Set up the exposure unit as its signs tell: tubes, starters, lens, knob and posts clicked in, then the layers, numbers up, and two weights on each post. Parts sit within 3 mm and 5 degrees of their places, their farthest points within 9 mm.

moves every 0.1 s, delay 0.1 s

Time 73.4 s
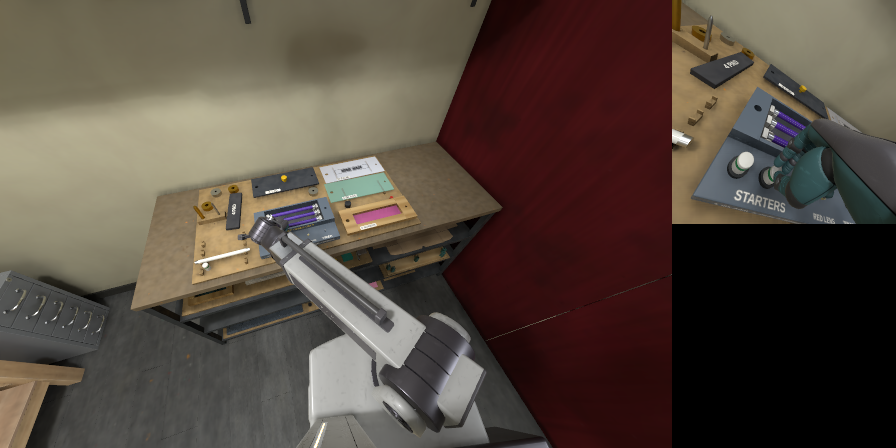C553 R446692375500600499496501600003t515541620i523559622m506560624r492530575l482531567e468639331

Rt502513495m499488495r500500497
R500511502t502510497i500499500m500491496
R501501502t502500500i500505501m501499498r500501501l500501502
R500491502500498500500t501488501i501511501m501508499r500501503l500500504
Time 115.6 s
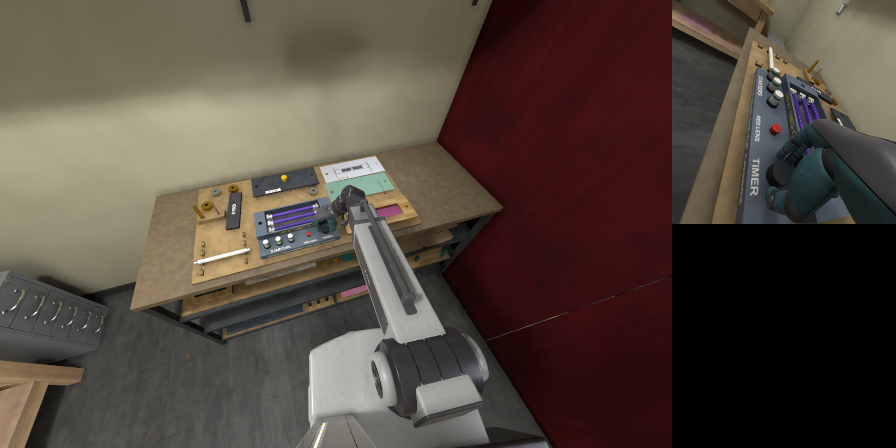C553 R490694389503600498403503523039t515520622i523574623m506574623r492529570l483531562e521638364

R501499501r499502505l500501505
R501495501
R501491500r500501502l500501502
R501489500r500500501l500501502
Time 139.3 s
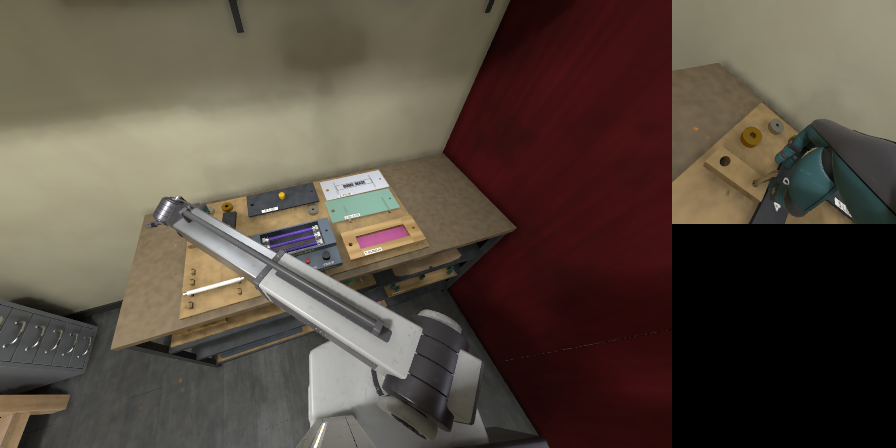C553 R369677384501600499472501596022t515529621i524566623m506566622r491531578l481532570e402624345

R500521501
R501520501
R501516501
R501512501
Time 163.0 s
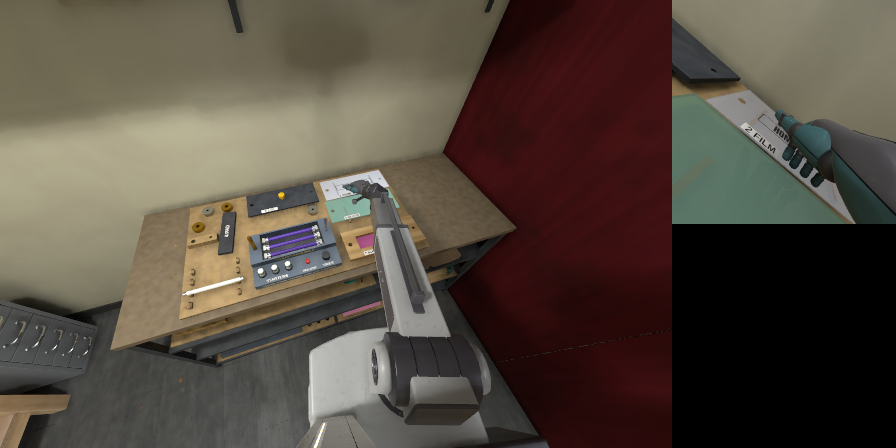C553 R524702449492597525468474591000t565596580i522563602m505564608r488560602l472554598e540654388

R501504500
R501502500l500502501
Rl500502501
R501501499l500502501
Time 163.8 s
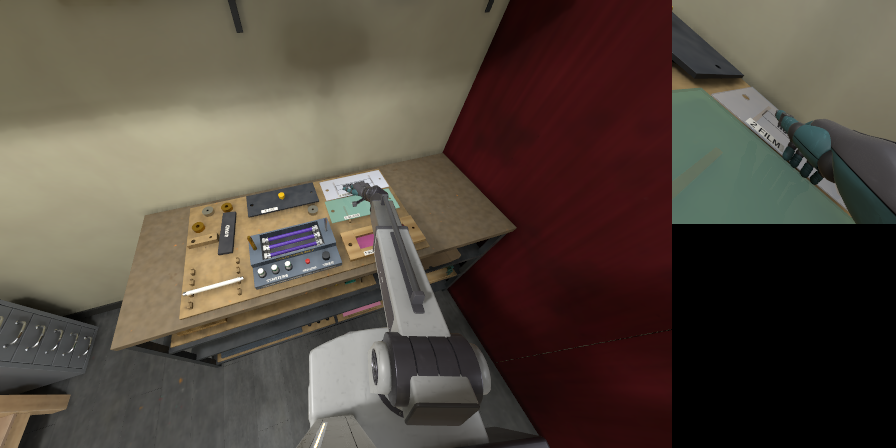C553 R524704447492597525468474591000t565596580i522563602m505566608r488560602l471559601e540655387

R503501494l500501501
R502501495l499501501
Rl499502501
R501501499
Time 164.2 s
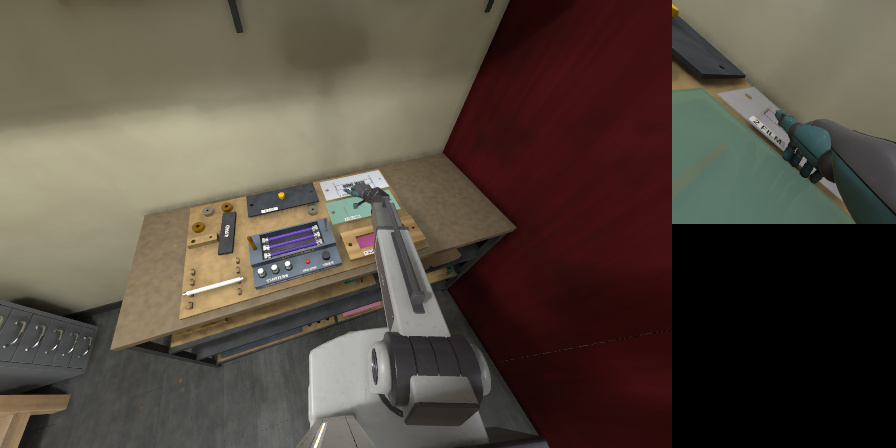C553 R525704445492597525468474591000t565596580i522563602m505567609r488560602l471561602e541655385

Rl500502501
hold
Rl500502501
Rl500502501
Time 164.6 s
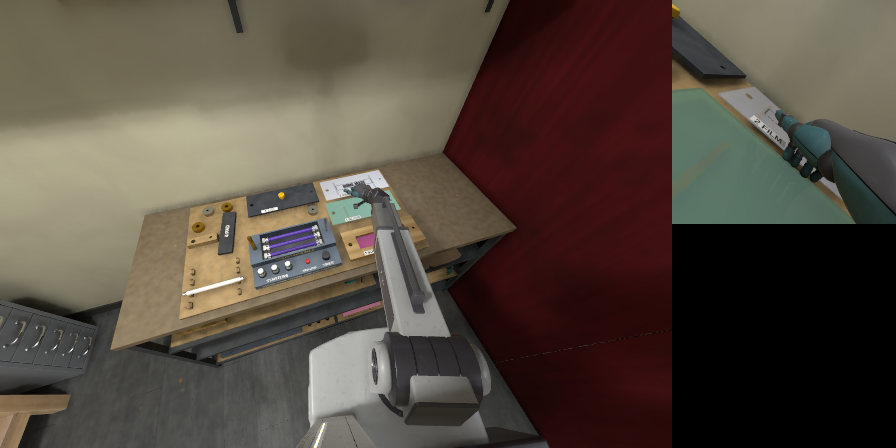C553 R525704444492597525468474591000t565596580i522563602m505566608r488560602l470563603e541655384

hold
Rl500502501
R500502502499499500500l500502501
R499505506498499500500l499502501
R500507505498499500500l499503501
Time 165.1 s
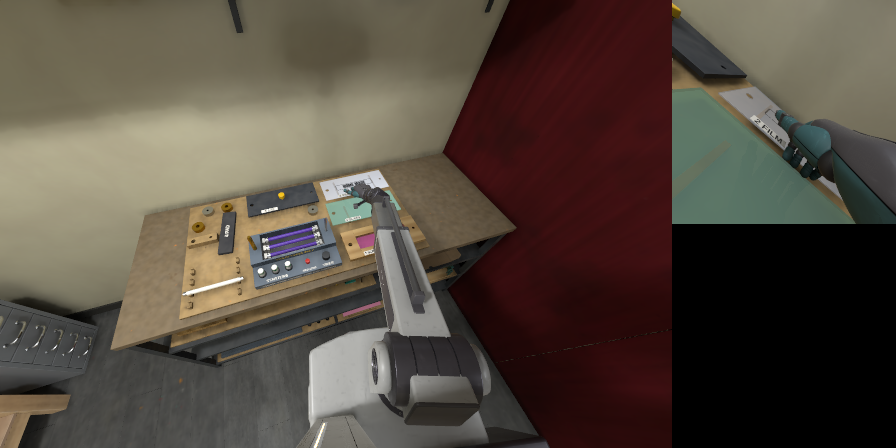C553 R525704445492597524467475591000t565596580i522563602m505565608r488559601l470566605e541655385

R501508500497499500500l499503501
R503507493496500499500l500503501
R504504487495500499500l500503500
R505502483494500499500m500497498r500499500l500504500
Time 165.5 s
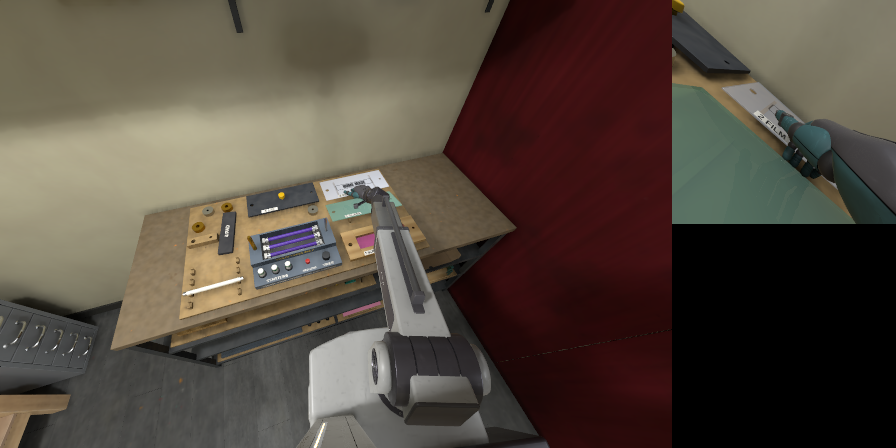C553 R525706443493598520467479592000t565596580i522563602m505567609r488561602l470570606e541656386

R506502481494500498500r501497499
R506504480494500498500m500493497
R507505479493500498500m500494498r500498500
R507505478492500498500i500497500r500497500l499501500
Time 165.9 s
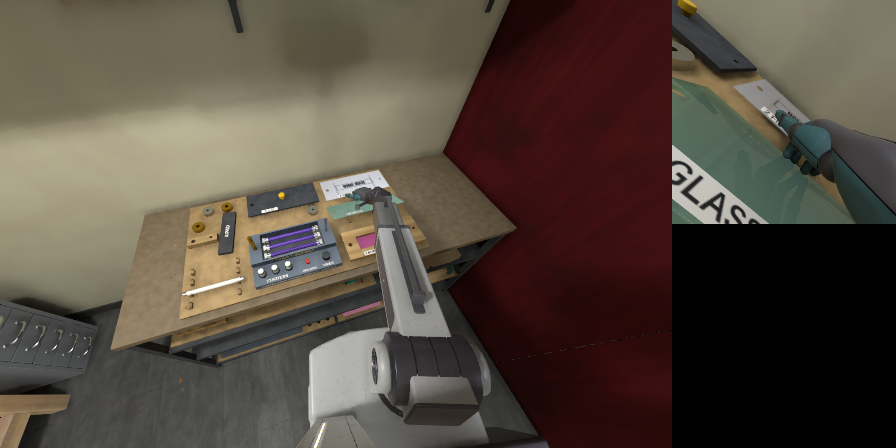C553 R529705435496599513465486593000t565596580i522567603m505576612r488565603l469573606e544652380

R507506478492500498500
R506508480492500498500
R505508484491501498500m501480497
R503509490491501498500m501484499
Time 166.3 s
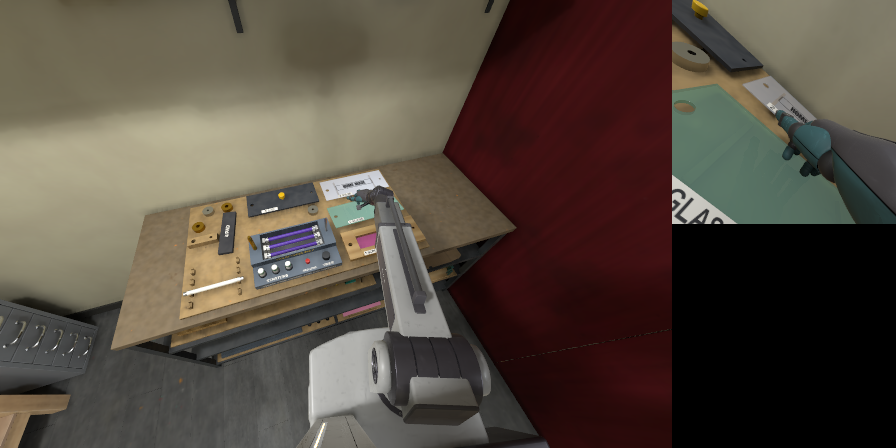C553 R529703431499600506465494594000t565596580i522564603m504591612r488561603l469574606e542648380

R501510496492500499500
hold
R501511499
hold
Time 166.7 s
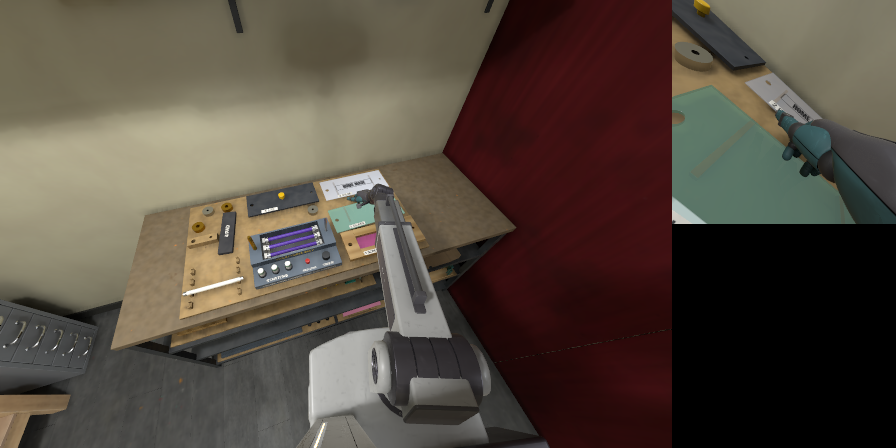C553 R530702430500600502466498594000t565596580i522563603m504585610r488561603l469574606e542647380

Rm500495501
Rl500503500
R501506498l500504500
R500498498l500504500
R500495501499500501500l500504500
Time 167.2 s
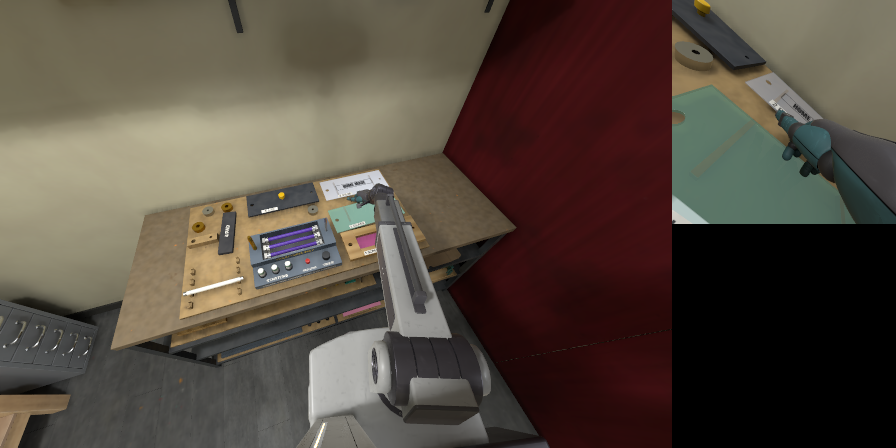C553 R530702430500600501466499594000t565596580i522563603m504585610r488561603l469577606e542646381

R498495506504499502500l499503500
R497497511509498504500m500496500l499503500
R496499514512497505500l499504500
R496501513512497505500l499504500
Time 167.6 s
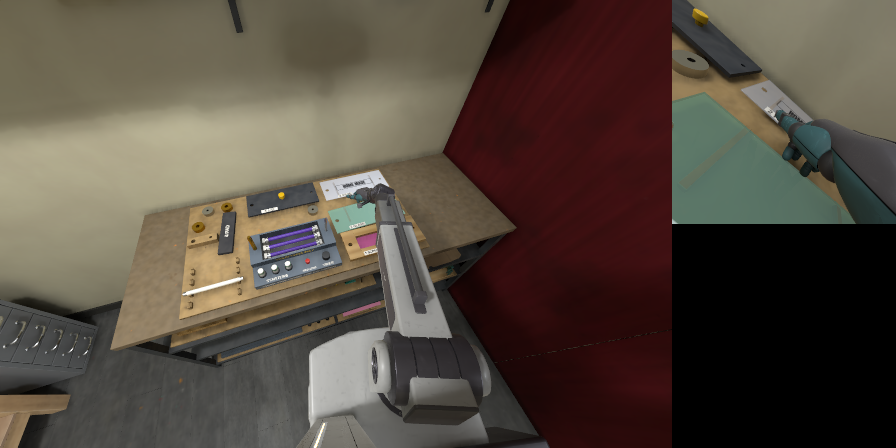C553 R528700433496599509464490593000t565596580i522563603m504579611r488561603l468581606e543646380

R497501511510498505500l499505499
R499501507507499503500
hold
hold
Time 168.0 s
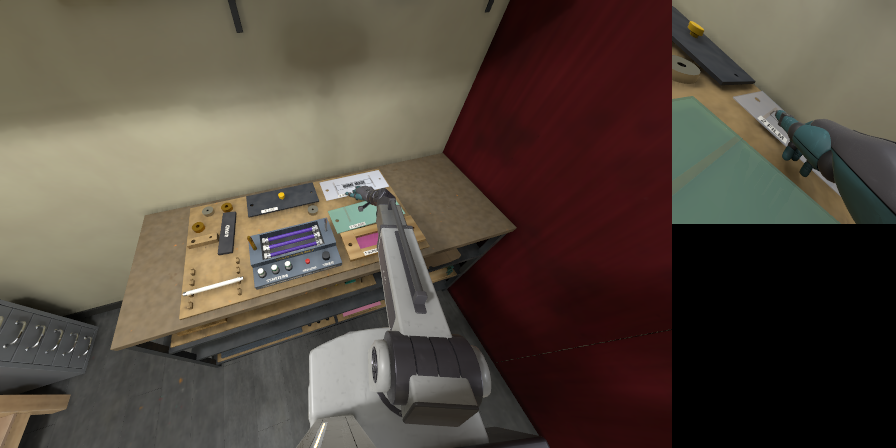C553 R527701437490597522462476589000t565596580i522563603m504579611r488561603l467586605e544651379

hold
R500502501
R500504501
R501505500
R501505500
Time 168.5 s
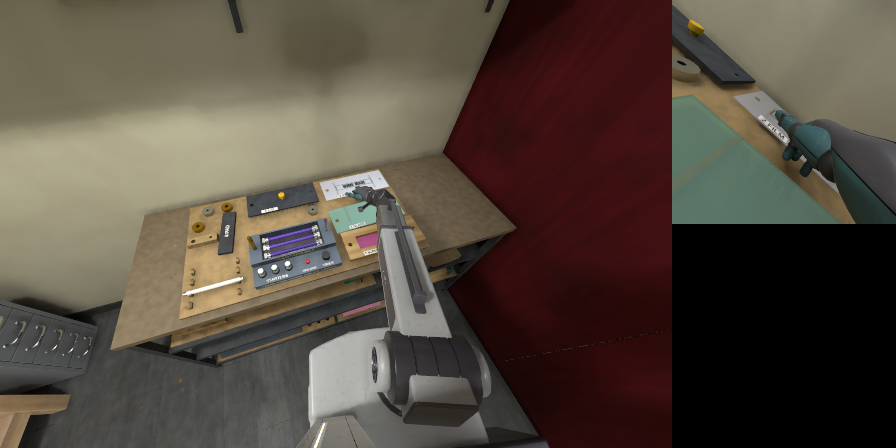C553 R527702437490597522462476589000t565596580i522563603m504579611r488561603l467587605e544652379

R501504501
R500504501
R500504501
R501505500
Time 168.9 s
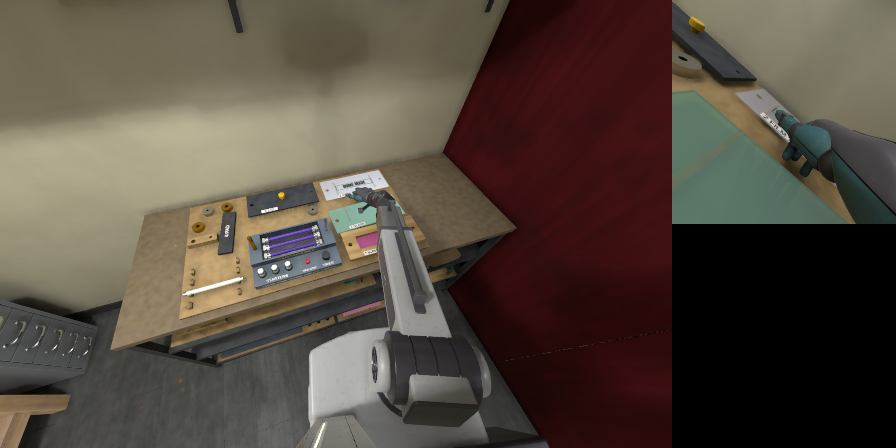C553 R527703437490597522462476589000t565596580i522563603m504579611r488561603l467587605e544654379

R501505500501500501500
R501504501
R501504501500500500500
R500504501
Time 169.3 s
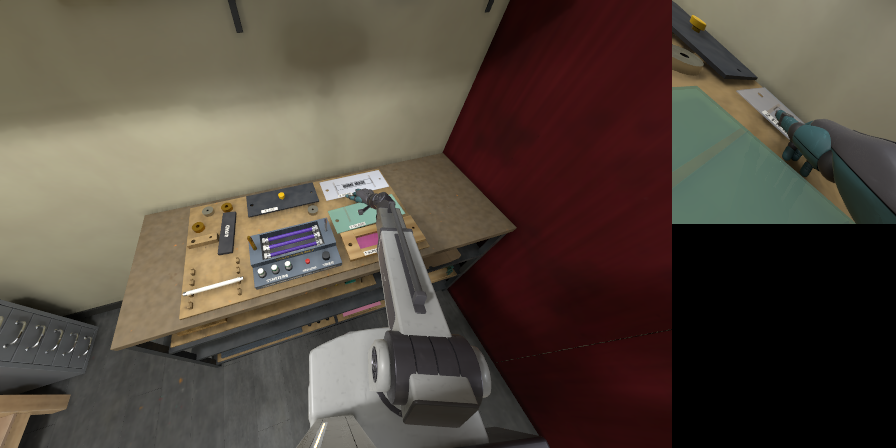C553 R527705437490597523462475589000t565596580i522563603m504579611r488561603l467587605e545656379

R500503500
hold
hold
hold
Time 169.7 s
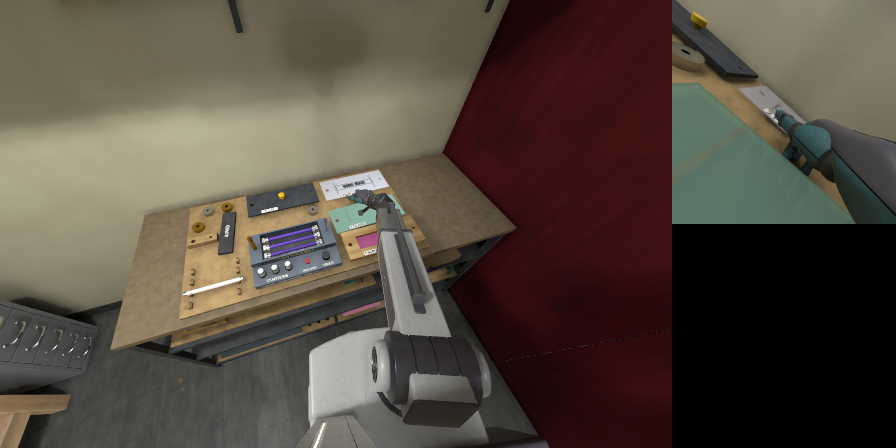C553 R527706437490597523462475589000t565596580i522563603m504579611r488561603l467587605e545656379

Rm499490504
hold
Rm499490504
Rm500490503
Rm500490503
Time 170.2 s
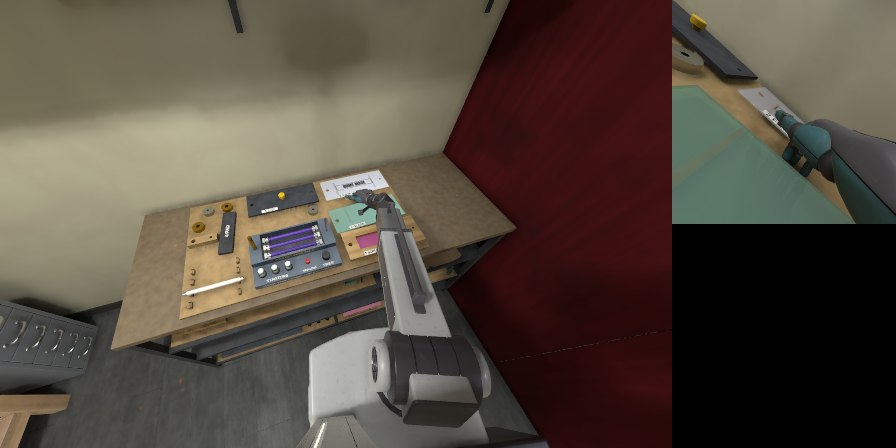C553 R527705437490597523462475589000t565596580i522563603m503574616r488561603l467587605e545656379

Rm500489503
Rm500489502
Rm500489502
Rm500489502
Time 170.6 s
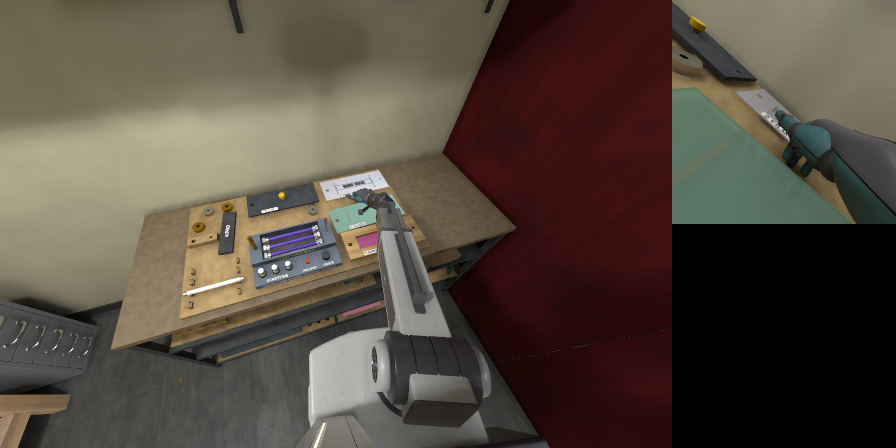C553 R527704437490596524462474589000t565596580i522563603m503572621r488561603l467587605e545655379

hold
Rm500489501
Rm500489501
Rm501499500r500499500l500497500
